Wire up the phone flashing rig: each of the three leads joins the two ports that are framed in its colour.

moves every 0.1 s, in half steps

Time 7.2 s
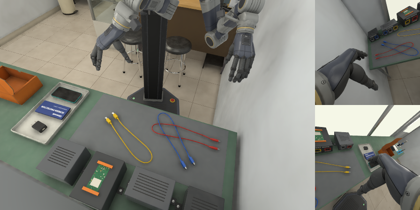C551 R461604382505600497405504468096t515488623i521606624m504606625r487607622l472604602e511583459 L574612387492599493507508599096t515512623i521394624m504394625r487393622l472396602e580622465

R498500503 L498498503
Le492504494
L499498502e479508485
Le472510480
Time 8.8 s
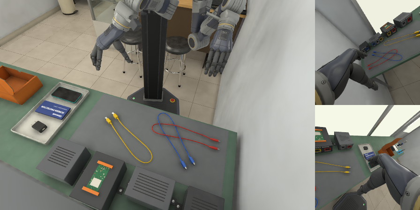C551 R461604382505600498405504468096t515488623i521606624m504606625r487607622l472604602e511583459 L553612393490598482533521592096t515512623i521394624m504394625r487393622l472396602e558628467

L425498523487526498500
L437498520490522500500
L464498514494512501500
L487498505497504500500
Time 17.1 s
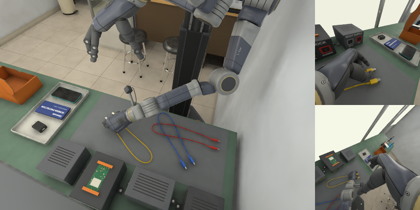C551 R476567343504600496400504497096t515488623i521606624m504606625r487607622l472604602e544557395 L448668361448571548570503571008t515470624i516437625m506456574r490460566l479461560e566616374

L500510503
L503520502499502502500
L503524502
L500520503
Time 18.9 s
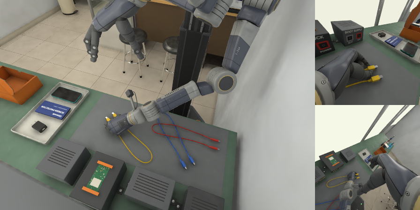C551 R476567343504600496400504497096t515488623i521606624m504606625r487607622l472604602e544557395 L448674361448571548571504570002t517466625i516443625m506456573r490460565l479461558e565616376

Lt499486496i502512496m500500497r500500497l501499497
Lm500500497r500500497l501499497
Lm500500497
Li502512496m500500497r500500497l500500498
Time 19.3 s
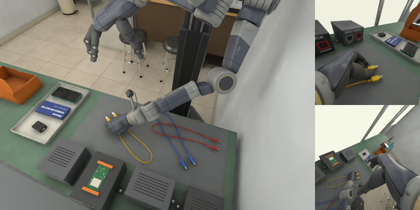C551 R476567343504600496400504497096t515488623i521606624m504606625r487607622l472604602e544557395 L448674361448571548571504570001t517466625i516443625m506456569r490460561l479460555e565616376

hold
Lt499485495m500500497r500499497l500500498
hold
Li502513495m500500497r500499498l500499498
hold
L499496502t500483494i503515494m500499498r500499499l500499499e500494493
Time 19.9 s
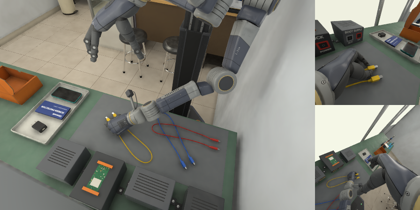C551 R476567343504600496400504497096t515488623i521606624m504606625r487607622l472604602e544557395 L448674361448571548571504570001t517466625i516443625m506456564r490459557l478459552e565616376

L500478500502498501500t501475490i504522490
L503460500506494499500t501478491i504520491r499499499l500499500
L509462494512486496500t500485495i501514495m500500499r499499499
L514472488518476495500t500488496i501511496
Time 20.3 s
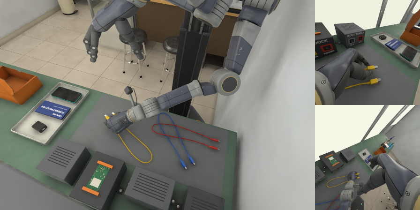C551 R475567343504600496400504497096t515488623i521606624m504606625r487607622l472604602e544557395 L449667360446569549567500574001t516465624i516443625m506455563r490458556l478458551e568615373

L516482487522472493500r500499499
L516488484523470492500i502512496
L515494482523470492500
L516496484523472494500
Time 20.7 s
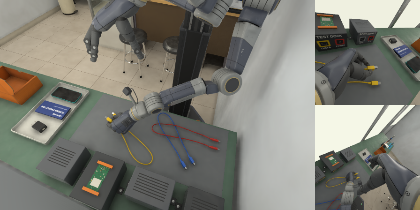C551 R476567343504600496400504497096t515488623i521606624m504606625r487607622l472604602e544557395 L452665356439564547549483586001t515465624i516442626m506455563r490457556l478458551e571619377

L515496486523472494500
L515498486522472493500
L515498486522472493500
L515498486522470493500
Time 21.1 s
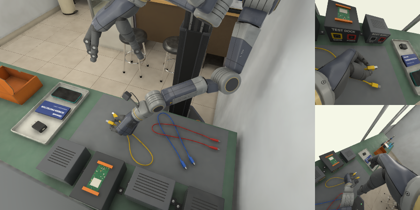C551 R476567343504600496400504497096t515488623i521606624m504606625r487607622l472604602e544557395 L455664353432559544529466589001t515465624i516442626m506455563r490457556l478458551e571620381

L514498488523470494500
L515498486522472496500
L516498484523472499500
L516498487523472499500
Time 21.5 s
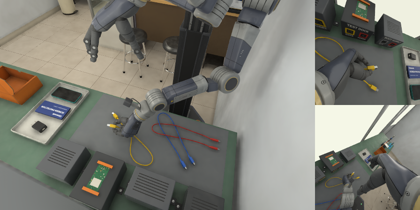C551 R475567343504600496400504497096t515488623i521606624m504606625r487607622l472604602e544557395 L458664349425553538508449586001t515465624i516442626m506455563r490457556l478458551e572622383

L516500487523472499500
L516500484523472502500
L516500484522472503500
L516498487521472505500
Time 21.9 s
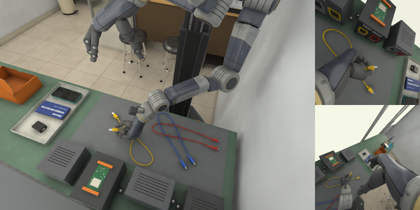C551 R476567343504600496400504497096t515488623i521606624m504606625r487607622l472604602e544557395 L461664345417547530490435575001t515465624i516442626m506455563r490457556l478458551e572623385

L516498487523472506500
L516500487521470508500
L516500487520470509500
L516500487522472511500
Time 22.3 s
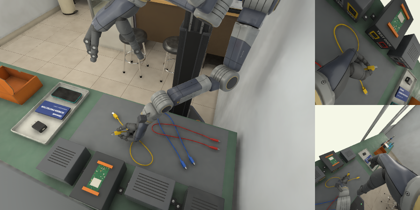C551 R476567343504600496400504497096t515488623i521606624m504606625r487607622l472604602e544557395 L465663341409537517479422560001t515465624i516442626m506455563r490457556l478458551e574624388

L515500486521472512500
L515498486518472513500
L514500490518472513500
L514500490518472515500
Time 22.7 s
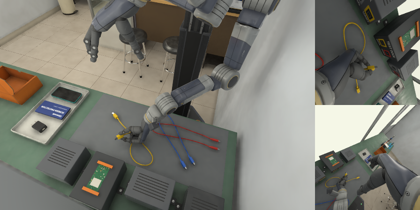C551 R476567343504600496400504497096t515488623i521606624m504606625r487607622l472604602e544557395 L468663337404527502476412542001t515465624i516442626m506455563r490457556l478458551e576625391

L512500489517472517500
L512500489516472516500
L512500489517472514500
L514500488518472515500
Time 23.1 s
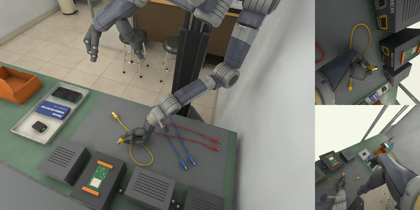C551 R476567343504600496400504497096t515488623i521606624m504606625r487607622l472604602e544557395 L471663334403516483480405525001t515465624i516442626m506455563r490457556l478458551e577627395

L512500486517472517500
L512502486516472516500
L509504484517472514500t502488497
L507506480517474514500
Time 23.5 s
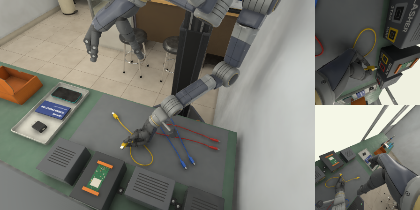C551 R476567343504600496400504497096t515488623i521606624m504606625r487607622l472604602e544557395 L473663329407508464488401508001t515465624i516442626m506455563r490457556l478458551e578627398

L502512477510482510500
L496516475504490505500e491494479
L496510485
L501504496
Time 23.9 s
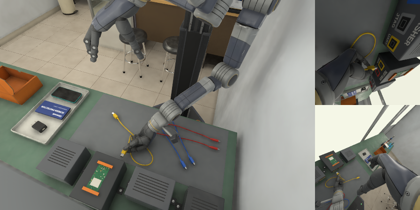C551 R475567343504600496400504497096t515488623i521606624m504606625r487607622l472604602e544557395 L473666324410505456493400502001t516465625i516442626m506455563r490457556l478458551e577626395

hold
hold
L495500497508502503500
L492502490514502505500
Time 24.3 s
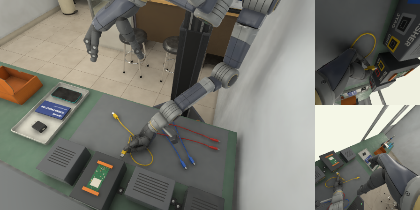C551 R476567343504600496400504497096t515488623i521606624m504606625r487607622l472604602e544557395 L473666323410505457494400500001t516465625i516442626m506455563r490457556l478458551e576626394

L491502484512502504500
L491502484508500503500
L496500492504500501500
hold
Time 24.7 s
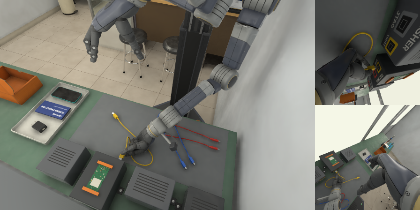C551 R475567342504600496400504497096t515488623i521606624m504606625r487607622l472604602e544557395 L471667320410506457496400493001t516465625i516442626m506455563r490457556l478458551e574625390

L500498503
hold
hold
L498498499499500502500
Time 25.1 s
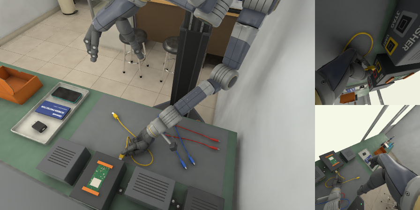C551 R476567343504600496400504497096t515488623i521606624m504606625r487607622l472604602e544557395 L471667320410506457496400493001t516465625i516442626m506455563r490457556l478458551e574625390

hold
L500498497
L499498494
L497496493
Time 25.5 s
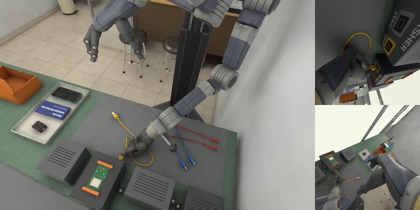C551 R476567343504600496400504497096t515488623i521606624m504606625r487607622l472604602e544557395 L471667319410506457497400493001t516465625i516442626m506455563r490457556l478458551e573624390

L495496494
L495494494
L496494492t501486495i502514495
L497494490t501484494i503516494
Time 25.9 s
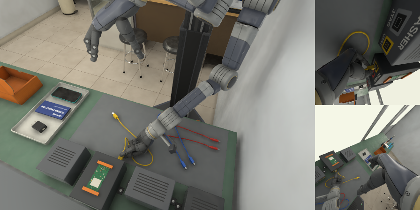C551 R476567343504600496400504497096t515488623i521606624m504606625r487607622l472604602e544557395 L470666318410506458496400493001t515465625i516442626m506455563r490457556l478458551e572624388

L496492488t502482494i504519493
Lt502480492i504521491
L496492492t502478492i503524490
Lt503477490i501527487
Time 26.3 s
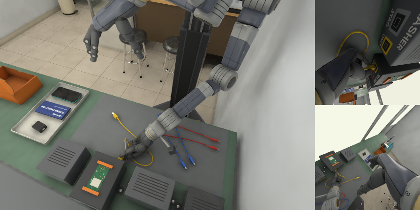C551 R476567343504600496400504497096t515488623i521606624m504606625r487607622l472604602e544557395 L470666317410507458496400493000t515463624i518441626m506455563r490457556l478458551e572623388

Lt503478491
Li503526488
hold
L496492495t506472487i506531484
L494490491t506471487i506532484
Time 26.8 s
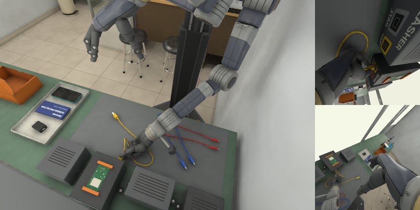C551 R476567343504600496400504497096t515488623i521606624m504606625r487607622l472604602e544557395 L470666317410507458496400493000t515463624i516442626m506455563r490457556l478458551e572623387

L494486488i506532483
L493486485i506531484
L493484483
L492482480
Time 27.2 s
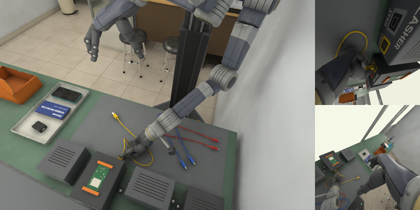C551 R476567343504600496400504497096t515488623i521606624m504606625r487607622l472604602e544557395 L470666317409507458495400492000t514462624i516441626m506455563r490457556l478458551e571623387

L491482479
Lt505472487
hold
hold
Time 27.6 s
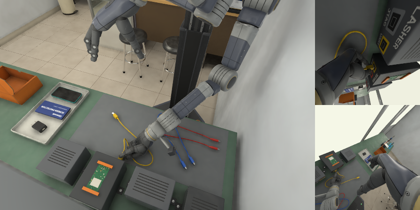C551 R476567343504600496400504497096t515488623i521606624m504606625r487607622l472604602e544557395 L470666316409508458495400492000t513461623i516440626m506455563r490457556l478458551e571623386

L491482479
L492482480
L493482483
hold
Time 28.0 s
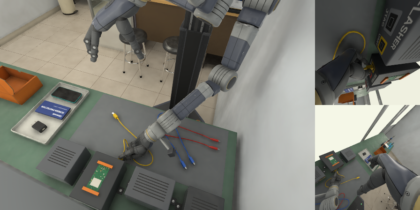C551 R476567343504600496400504497096t515488623i521606624m504606625r487607622l472604602e544557395 L470666315409508458495400492000t513461623i516440626m506455563r490457556l478458551e571622386

hold
hold
L496490492t504479491i505526489
L499498502t501493498i501509498
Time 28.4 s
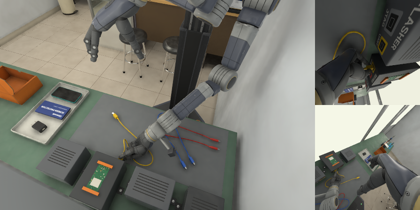C551 R476567343504600496400504497096t515488623i521606624m504606625r487607622l472604602e544557395 L470666315410507458496400492000t513461623i515440626m506455563r490457556l478458551e571623386

L499498502t500501500i500499500
Lt500501500i500498500
Lt500502500i500497500
Lt500504500i500497500
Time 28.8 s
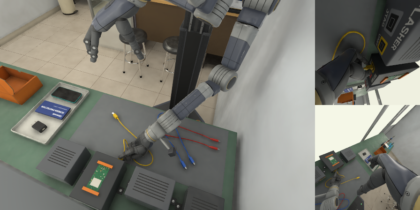C551 R476567342504600496400504497096t515488623i521606624m504606625r487607622l472604602e544557395 L470666315410506457497400493003t513464624i515436627m506455563r490457556l478458551e571623386

Lt501505500i500498499m500501505r500502504l501502503
Lt502505501i500500499m500501504r500501504l500501503
L505498503m500501508r500502507l500502505
L525492506m500500505l500501503
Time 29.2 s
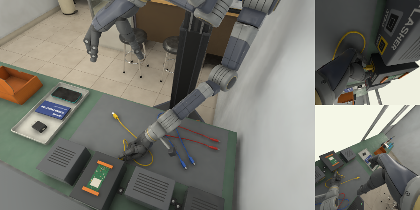C551 R475567343504600496400504497096t515488623i521606624m504606625r487607622l472604602e544557395 L470666315410506458497400493008t514469625i515435626m507457569r490459562l478460556e571623387

L548482509t501501500i500501500m500499504r500500503
L546456515496502499500m500500502r500500502l501500502
L528436522491506499500m500500502r500500502
L509448526484514499500m500500502r500500502
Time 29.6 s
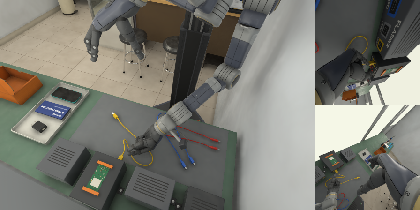C551 R476567343504600496400504497096t515488623i521606624m504606625r487607622l472604602e544557395 L479655319408505460496400498009t515470624i515436626m507456572r490460565l479461558e578626393

L496476527476520496500m500500502l500500502
L488492528472524495500r500500501
L488496528472524495500
L489498526472524495500
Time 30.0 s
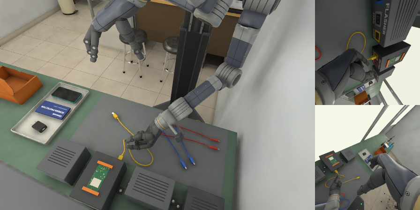C551 R475567343504600496400504497096t515488623i521606624m504606625r487607622l472604602e544557395 L476654325403502477493402519009t515470624i515436626m507456574r490459566l478461560e580627396

L490500525472524495500
L490502525473524496500
L488504524473522496500
L488504524472522495500
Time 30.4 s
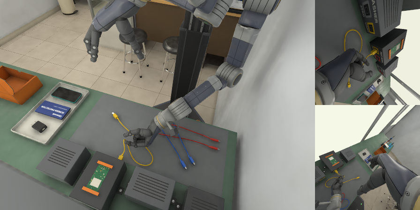C551 R476567343504600496400504497096t515488623i521606624m504606625r487607622l472604602e544557395 L474655331400503494495409540009t515470624i515436626m507456574r490459566l478461560e582628397

L487502525472524495500
L487502525472524495500
L487502525472524495500
L486502524473524496500
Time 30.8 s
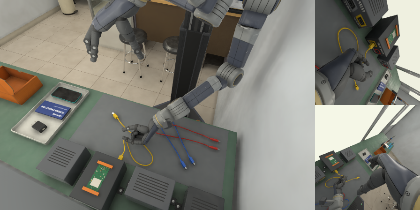C551 R476567343504600496400504497096t515488623i521606624m504606625r487607622l472604602e544557395 L471656337401507511501420559009t515470624i515436626m507456574r490459566l478461560e583628397

L486502524473522496500
L487500525473522493500
L487500525473524493500
L486500524472524495500e503496482
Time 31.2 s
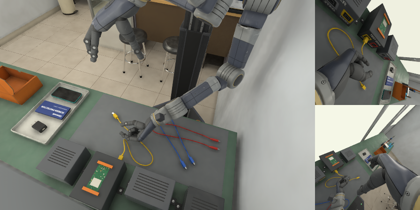C551 R476567343504600496400504497096t515488623i521606624m504606625r487607622l472604602e544557395 L468656342405515526510433574009t515470624i515436626m507456574r490459566l478461560e583627395

L487502525472524495500
L486502527473524496500
L486500527473522496500
L486500527472522495500
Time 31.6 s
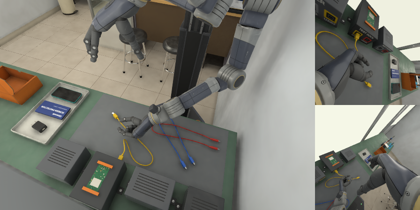C551 R476567343504600496400504497096t515488623i521606624m504606625r487607622l472604602e544557395 L465657348411525538521449583009t515470624i515436626m507456574r490459566l478461560e583627393

L486500527472524495500
L483500527472524495500
L484500526472524495500
L486500527475524494500
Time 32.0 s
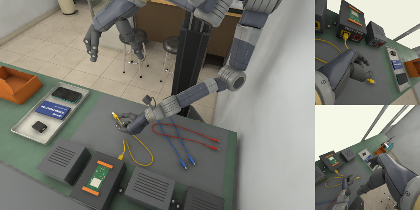C551 R476567343504600496400504497096t515488623i521606624m504606625r487607622l472604602e544557395 L462658354420538547536467587009t515470624i515436626m507456574r490459566l478461560e582626390

L486500527475522494500
L485500528472522495500
L485502528472524495500
L485502528473524496500
